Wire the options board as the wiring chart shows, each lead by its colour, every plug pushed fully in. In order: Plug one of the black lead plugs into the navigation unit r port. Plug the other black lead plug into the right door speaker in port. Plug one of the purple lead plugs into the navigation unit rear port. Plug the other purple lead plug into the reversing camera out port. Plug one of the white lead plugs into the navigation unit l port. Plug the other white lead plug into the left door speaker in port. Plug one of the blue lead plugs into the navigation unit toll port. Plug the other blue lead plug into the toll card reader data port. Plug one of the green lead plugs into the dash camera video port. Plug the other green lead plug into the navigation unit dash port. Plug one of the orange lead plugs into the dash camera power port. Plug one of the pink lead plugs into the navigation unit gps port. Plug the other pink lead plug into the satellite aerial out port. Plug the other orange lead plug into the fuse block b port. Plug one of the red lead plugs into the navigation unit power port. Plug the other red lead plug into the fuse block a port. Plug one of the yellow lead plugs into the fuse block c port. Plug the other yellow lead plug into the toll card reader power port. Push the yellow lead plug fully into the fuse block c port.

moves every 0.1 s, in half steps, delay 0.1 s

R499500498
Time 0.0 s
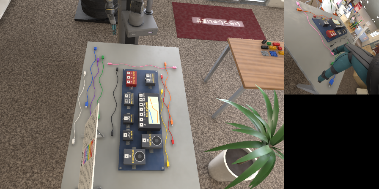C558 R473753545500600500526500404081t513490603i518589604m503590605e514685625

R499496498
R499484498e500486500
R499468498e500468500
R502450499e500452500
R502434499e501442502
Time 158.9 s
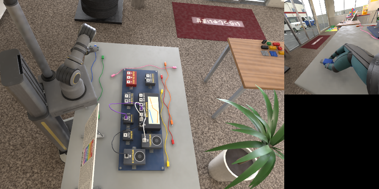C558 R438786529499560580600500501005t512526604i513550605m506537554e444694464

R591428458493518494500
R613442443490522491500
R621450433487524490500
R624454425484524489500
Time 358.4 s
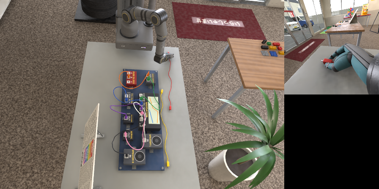C558 R589792530501561579600500499003t513528604i514549605m505537556e548691509

R499444498
R494414492497500497500
R485398480492502492500m500501499e459416536
R471394454483504486500t502514495i502488495m500501499
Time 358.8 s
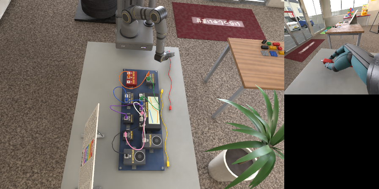C558 R589786530501561579600500499003t513528604i514549605m506537554e546686511

R458394429472508477500t502516494i502485494
R444400404464510472500t502519493i502483493
R435406393456512469500t502521491i503481491
R432414386451510469500t503523490i505478489
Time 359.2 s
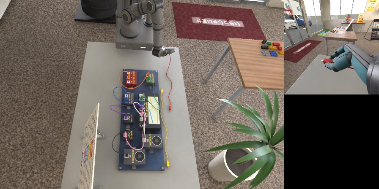C558 R584771521510570571599490496003t514528604i513549605m506538553e537673516

R428420383446510471500t503524490i505477489
R429428380442508473500
R429434378439506477500
R428440377437502482500
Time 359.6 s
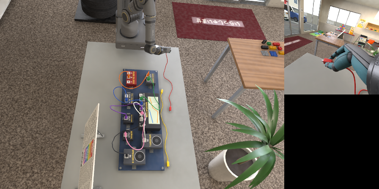C558 R575759503525583549596474495002t514529604i513549605m506538553e525664520

R426448373436500484500t502520491i504479490
R425456371436498489500t501517493i503482492
R426464369438496493500t501510497i502489496m500501499
R426472369439494496500t501509497
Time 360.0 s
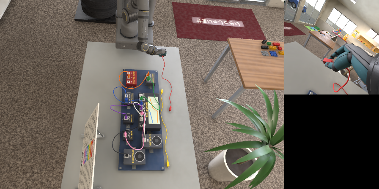C558 R564751484533592520594465505002t513529604i517549605m506538553e518661523

R426480369441490500500t504509497
R426490367442488502500t505513496i500487495
R426500367443486504500t504516494i501485494e503532446
R425510365444484507500t503519493i502483493m500499500
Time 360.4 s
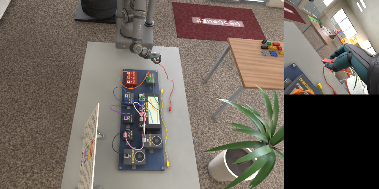C558 R554748463534594493593468519004t514528604i514549605m506538552e516662518

R426518367445482509500t503521491i504481491
R427526366446480511500t502523490i504478490
R428534368448480510500t502524490i505477489
R429544370450480511500
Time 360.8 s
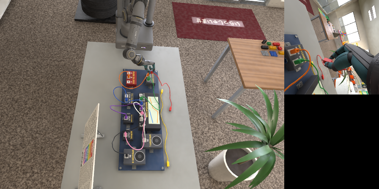C558 R542750443532590470591479535002t515529604i513549605m506538552e516669509

R432554377453480512500
R445566400461482511500
R461576426471486508500
R476578456
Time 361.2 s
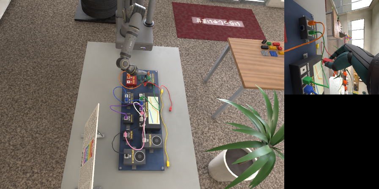C558 R532757423532582452587494548002t515529604i513549605m506538552e513680497

R488574477490496502500
R494552492
Rt499516494i503483493
Rt499509497i502490496
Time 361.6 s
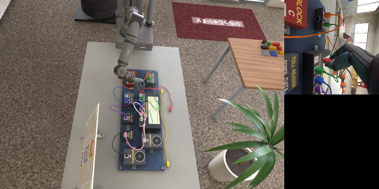C558 R529767418532579448585500552002t515529604i513549605m506538552e511689491

Rt499509497
hold
R500500500
hold
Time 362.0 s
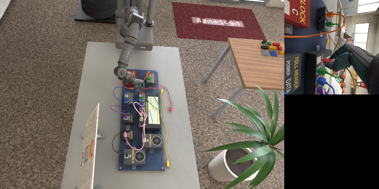C558 R529769418532579447585500552003t514528604i514550605m506538552e511689491

hold
hold
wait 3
R498504501497500499500
R498508501
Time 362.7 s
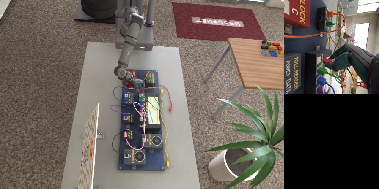C558 R529769418532579447585500552003t514528604i514550605m506538552e511689491

R498510501
R498510501
R498510501
R498510501
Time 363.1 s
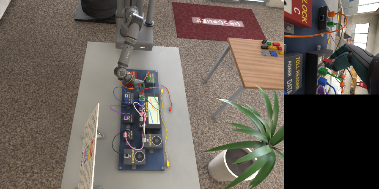C558 R529770418532578446585501552003t514528604i514550605m506538552e511690490

R500510500
R500508500
hold
hold
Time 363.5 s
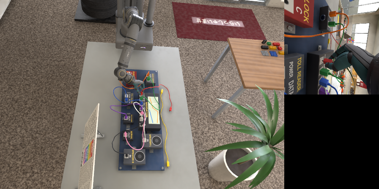C558 R530772418532578446585501552003t513528604i514549605m506538552e511691490

R497502499t502512496i502489496
Rt502515495i502486495
Rt502517494i502484494
Rt503519492i503481492
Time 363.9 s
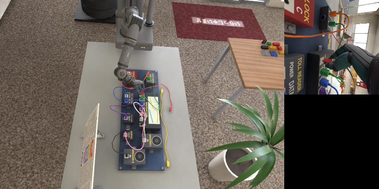C558 R529772418532578446585501552003t513528604i513550605m506538552e511691490

Rt503522490i504479490
Rt504524489i505477488
hold
hold
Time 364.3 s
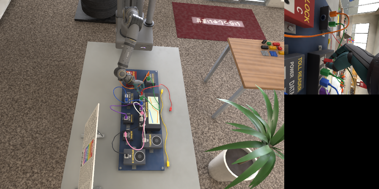C558 R529772418532578446585501552002t513529604i513549605m506538552e511691490

R497506499t505528486i506472485
R497510499t504529485i506471484
R497514497
R494518496t505529484
